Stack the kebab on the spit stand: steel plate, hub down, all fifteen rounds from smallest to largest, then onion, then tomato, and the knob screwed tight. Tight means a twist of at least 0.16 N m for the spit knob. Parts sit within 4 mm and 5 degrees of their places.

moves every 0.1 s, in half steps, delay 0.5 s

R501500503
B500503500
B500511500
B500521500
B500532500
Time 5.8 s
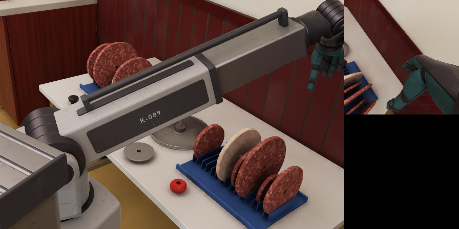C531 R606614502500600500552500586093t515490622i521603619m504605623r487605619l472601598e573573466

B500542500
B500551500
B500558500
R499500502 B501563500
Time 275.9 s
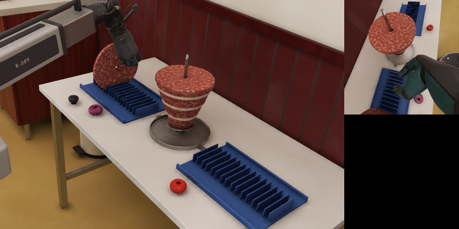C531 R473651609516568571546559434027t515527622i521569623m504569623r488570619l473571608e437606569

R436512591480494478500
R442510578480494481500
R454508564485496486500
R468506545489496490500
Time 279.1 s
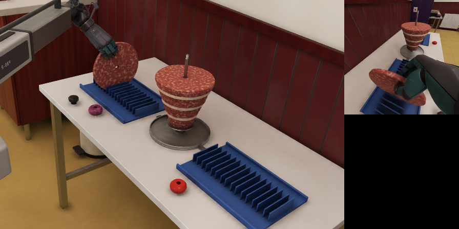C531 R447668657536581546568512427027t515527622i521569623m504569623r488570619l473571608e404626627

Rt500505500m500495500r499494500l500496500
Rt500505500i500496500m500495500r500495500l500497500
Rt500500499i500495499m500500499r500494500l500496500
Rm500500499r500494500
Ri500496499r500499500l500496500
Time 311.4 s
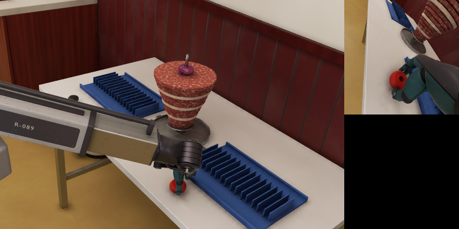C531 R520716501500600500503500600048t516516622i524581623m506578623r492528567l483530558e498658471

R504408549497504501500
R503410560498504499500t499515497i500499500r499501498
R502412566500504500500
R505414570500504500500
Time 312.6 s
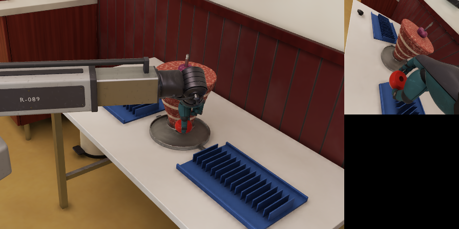C531 R521669524501600498509502600048t515516622i524581623m506578623r492528564l483531556e497619491

R501436590502504501500
R502440593503504499500
R504444594503504499500
R504446594502504501500
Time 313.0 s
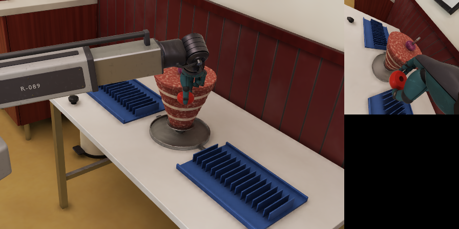C531 R521652540501600497512502599048t515516622i524581623m506578623r492528564l483531556e498604504

R502448593502506501500
R501452581
R500460570502504501500
R502472550
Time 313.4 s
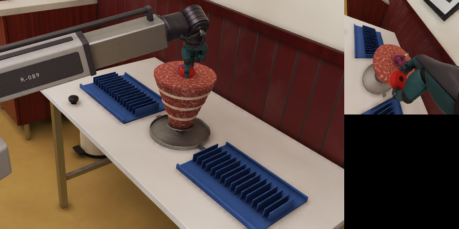C531 R522638559501600498516502599048t515516622i524581623m506578623r492528564l483531556e499593520

R500482531
R501490516
R500496509
hold
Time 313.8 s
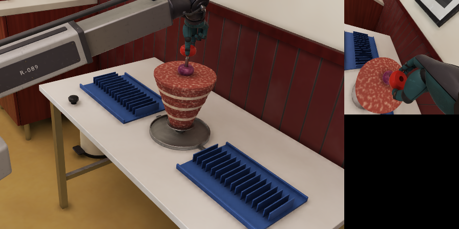C531 R522628575500600499519501598048t515516622i524581623m506578623r492528564l483531556e500583537

hold
hold
R503514499
R504530497
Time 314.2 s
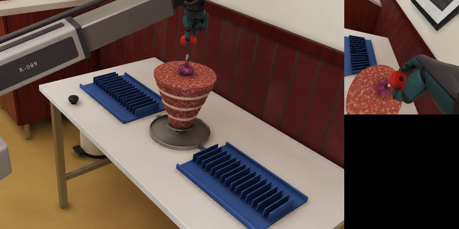C531 R522623585500600499520501598048t515516622i524581623m506578623r492528564l483531556e500579544

R504536497499500502500
R502532496
R501528498
R500524500
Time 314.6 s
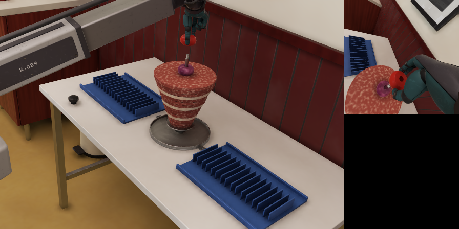C531 R522623585500600499520501598048t515516622i524581623m506578623r492528564l483531556e500579544

R500522500
R500524500
R500534500
R499542502
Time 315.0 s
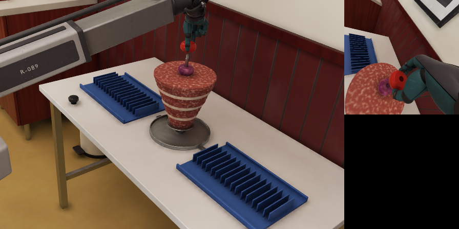C531 R523629585499600499520501598048t515516622i524581623m506578623r492528564l483531556e501585543

R499540502
R502532501
R502520501
hold
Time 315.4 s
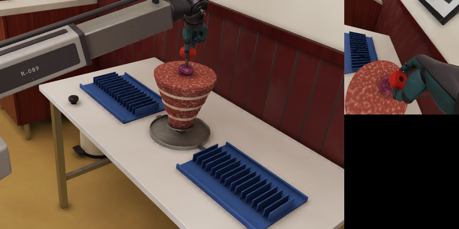C531 R523634584499600499520501598048t515516622i524581623m506578623r492528564l483531556e501589543

hold
hold
Rt500508499i500499500m500492498r500500499
R500500500t499500500i500501500m500501500r500500501
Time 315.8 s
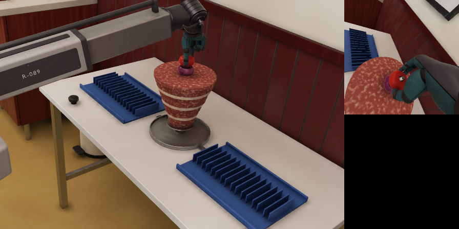C531 R523643584499600499520501598048t515516622i524581623m506578623r492528564l483531556e501596543

Rt500499500r499500500
Rm500501500r500500499
Rt500499500i500501500r500500499
Rt500499500i500502500m500501500
Rt500495500i500505500m500505500r500500501l500500501
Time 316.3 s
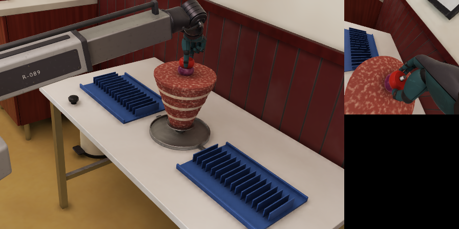C531 R523644584499600499520501598049t515516622i524581623m506578623r492528564l483531556e501597543

Rt500494500i500507499m500509499r500501506l500500502
Rt500494500i500506499m500507499l500500509
Rr499503507l500501511
Ri500501500r499502508l499501507
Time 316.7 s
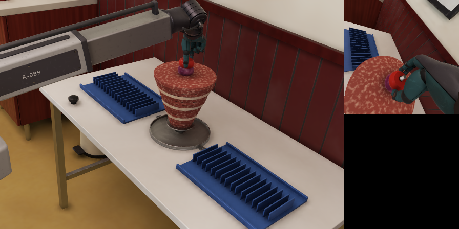C531 R523644584499600499520501598052t515514622i524583623m506580624r492528564l483531556e501597543

Ri500499500l500501504
Ri500498500l500501502
Rr500500502l500501504
hold
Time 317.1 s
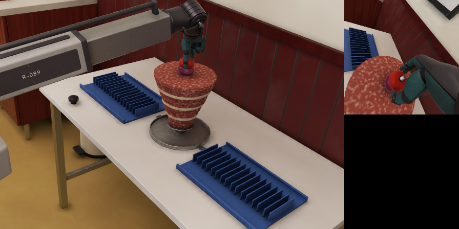C531 R523644584499600499520501598066t515508622i524590623m507588623r492529570l483531561e501597543

Rl500500503
hold
R500488500t500503500i500496500m500496500
R499466497502502501500m500498500
R496448498t501509500i500494501m500495500r500500497l501500499
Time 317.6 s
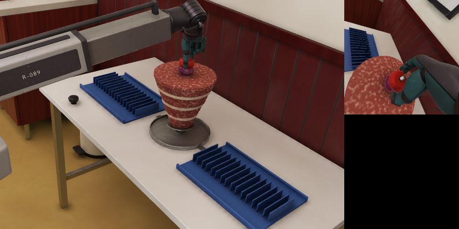C531 R523644584499600499520501598066t515507622i524588623m507588623r491531578l482532568e501597543

R493442501t500501500i500499500m500498500r500500499l500500501
R471462512500502500500t500501500i500498500l500500501
R439496527500506500500t500506499i500495500m500496500r500499497l501500499
R414526537498510499500t500499500i500501500m500500501r500501500l500501501
R409544539498510499500t500499500m500501500r500501500
